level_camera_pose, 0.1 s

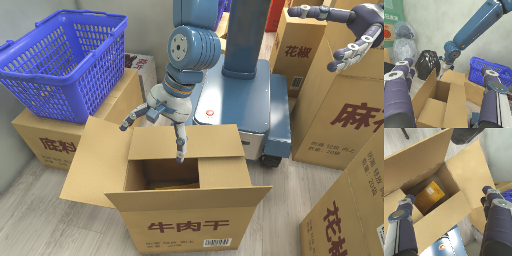R -86 421 362, -39 92 -10, -85 -32 42, 126, tips 0 -75 146, 12 74 147, -12 74 147. L 219 188 410, -98 6 -21, -22 -13 97, 126, tips 0 75 145, 12 -74 147, -12 -74 147. Camera 957, 1 72 69, 100 -1 0
R479605340461592490415468542126t500500500i500500500m500500500 L555547352402506479478487597126t500500500i500500500m500500500

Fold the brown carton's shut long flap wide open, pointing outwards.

L552548353403510478477487596126
